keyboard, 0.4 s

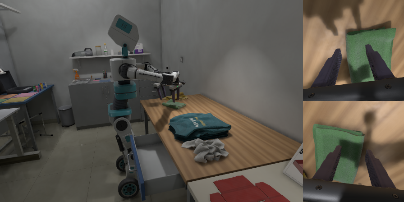R 212 483 1576, 4 97 23, -70 19 -69, 54. L 97 484 1690, 22 97 5, 68 -19 71, 54. Base. Camera 1381, -1 29 96, 100 5 0

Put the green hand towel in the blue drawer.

R> d1 f9 w2 e1 L> d3 f9 w1
